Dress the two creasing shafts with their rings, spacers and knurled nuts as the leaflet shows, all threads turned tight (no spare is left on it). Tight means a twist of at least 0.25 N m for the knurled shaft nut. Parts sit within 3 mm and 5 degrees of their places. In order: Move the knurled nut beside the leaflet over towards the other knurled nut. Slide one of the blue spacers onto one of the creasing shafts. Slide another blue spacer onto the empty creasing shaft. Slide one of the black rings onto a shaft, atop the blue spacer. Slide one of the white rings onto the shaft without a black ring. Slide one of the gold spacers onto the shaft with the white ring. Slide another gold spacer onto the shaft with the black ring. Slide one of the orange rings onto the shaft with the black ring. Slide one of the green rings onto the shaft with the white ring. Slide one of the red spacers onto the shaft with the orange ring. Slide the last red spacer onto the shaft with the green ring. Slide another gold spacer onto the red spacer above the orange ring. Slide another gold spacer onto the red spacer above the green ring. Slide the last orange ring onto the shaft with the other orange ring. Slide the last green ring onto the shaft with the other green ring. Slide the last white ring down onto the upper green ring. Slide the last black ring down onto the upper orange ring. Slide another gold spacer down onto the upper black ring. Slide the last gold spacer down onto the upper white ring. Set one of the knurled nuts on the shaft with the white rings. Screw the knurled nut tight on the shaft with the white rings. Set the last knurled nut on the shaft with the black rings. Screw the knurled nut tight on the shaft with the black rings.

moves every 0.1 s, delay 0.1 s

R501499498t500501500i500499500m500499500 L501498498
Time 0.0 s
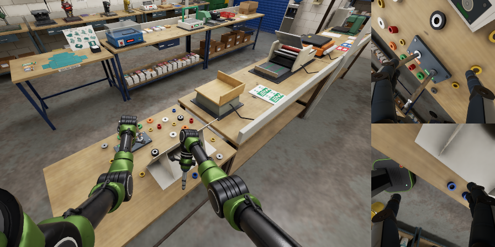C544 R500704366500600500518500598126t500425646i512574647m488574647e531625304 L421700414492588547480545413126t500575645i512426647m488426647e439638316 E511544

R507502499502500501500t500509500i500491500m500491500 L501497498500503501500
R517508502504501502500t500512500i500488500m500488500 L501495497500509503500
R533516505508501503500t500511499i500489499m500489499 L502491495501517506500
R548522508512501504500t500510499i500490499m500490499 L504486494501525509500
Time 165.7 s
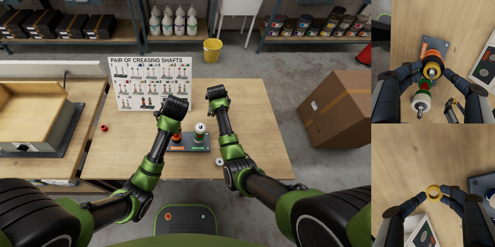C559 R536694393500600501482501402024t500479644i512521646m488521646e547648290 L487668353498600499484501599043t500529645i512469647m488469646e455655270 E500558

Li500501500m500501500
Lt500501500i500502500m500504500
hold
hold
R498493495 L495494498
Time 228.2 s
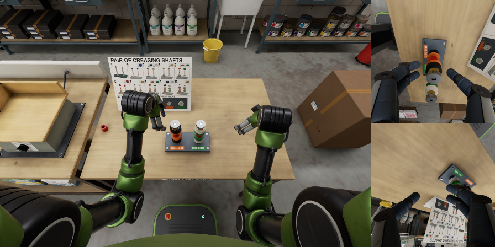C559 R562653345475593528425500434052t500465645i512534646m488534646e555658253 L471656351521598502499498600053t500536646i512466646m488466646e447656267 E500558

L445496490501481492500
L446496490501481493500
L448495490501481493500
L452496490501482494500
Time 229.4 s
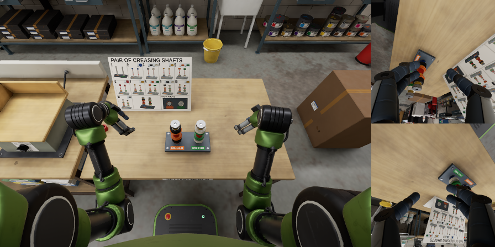C559 R562653346475593528425500434052t500465645i512534646m488534646e555658253 L437653346533593516457500590053t500536646i512466646m488466646e441658258 E500558

hold
hold
L500500499
hold
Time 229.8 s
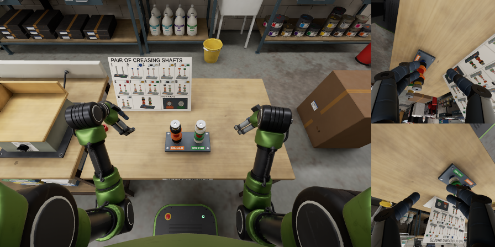C559 R562653346475593528425500434052t500465645i512534646m488534646e555658254 L437653346533593516457500590053t500536646i512466646m488466646e441658258 E500558

hold
hold
hold
hold
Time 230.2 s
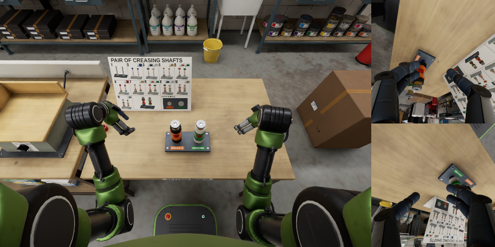C559 R562653346475593528425500434052t500465645i512534646m488534646e555658253 L437653346533593516457500590053t500536646i512466646m488466646e441658258 E500558

done
